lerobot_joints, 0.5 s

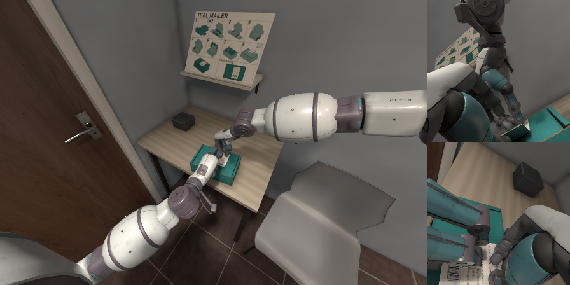R joints 121 19 -117 98 73 -38 31, 694 122 878, -2 -12 -99, 54 84 -11, 8, tips 22 44 153, 30 73 155, 6 72 154. L joints 16 32 -25 131 140 39 -119, 613 138 894, 77 -8 -63, -63 6 -77, 32, tips 21 -32 153, 30 -84 154, 6 -85 154. Torso joints 462. Base. Head 18 44. Camera 202 24 1426, 69 22 -69, 30 -95 0
{"right_j1.pos": 120.9, "right_j2.pos": 19.4, "right_j3.pos": -116.7, "right_j4.pos": 97.9, "right_j5.pos": 72.8, "right_j6.pos": -38.0, "right_j7.pos": 31.0, "right_grip.pos": 7, "right_thumb_x.pos": 21.5, "right_thumb_y.pos": 44.0, "right_thumb_z.pos": 153.1, "right_index_x.pos": 30.2, "right_index_y.pos": 72.6, "right_index_z.pos": 154.5, "right_middle_x.pos": 6.2, "right_middle_y.pos": 71.9, "right_middle_z.pos": 154.5, "left_j1.pos": 16.0, "left_j2.pos": 32.3, "left_j3.pos": -25.4, "left_j4.pos": 131.4, "left_j5.pos": 140.2, "left_j6.pos": 39.0, "left_j7.pos": -119.2, "left_grip.pos": 27, "left_thumb_x.pos": 21.4, "left_thumb_y.pos": -31.8, "left_thumb_z.pos": 153.0, "left_index_x.pos": 29.6, "left_index_y.pos": -84.3, "left_index_z.pos": 154.5, "left_middle_x.pos": 5.7, "left_middle_y.pos": -84.8, "left_middle_z.pos": 154.1, "t1.pos": 462.4, "forward.pos": 0.0, "left.pos": 0.0, "turn_left.pos": 0.0, "pan.pos": 17.5, "tilt.pos": 43.8}

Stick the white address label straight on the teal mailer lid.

{"right_j1.pos": 120.5, "right_j2.pos": 19.0, "right_j3.pos": -116.9, "right_j4.pos": 97.4, "right_j5.pos": 72.6, "right_j6.pos": -38.0, "right_j7.pos": 30.9, "right_grip.pos": 11, "right_thumb_x.pos": 21.5, "right_thumb_y.pos": 43.4, "right_thumb_z.pos": 153.6, "right_index_x.pos": 29.8, "right_index_y.pos": 81.5, "right_index_z.pos": 156.9, "right_middle_x.pos": 6.2, "right_middle_y.pos": 72.0, "right_middle_z.pos": 154.1, "left_j1.pos": 14.1, "left_j2.pos": 32.3, "left_j3.pos": -24.6, "left_j4.pos": 132.6, "left_j5.pos": 139.7, "left_j6.pos": 38.6, "left_j7.pos": -119.4, "left_grip.pos": 28, "left_thumb_x.pos": 21.6, "left_thumb_y.pos": -31.7, "left_thumb_z.pos": 152.9, "left_index_x.pos": 29.6, "left_index_y.pos": -83.6, "left_index_z.pos": 154.4, "left_middle_x.pos": 5.7, "left_middle_y.pos": -84.8, "left_middle_z.pos": 154.0, "t1.pos": 462.4, "forward.pos": -0.1, "left.pos": 0.0, "turn_left.pos": 0.0, "pan.pos": 17.5, "tilt.pos": 43.8}
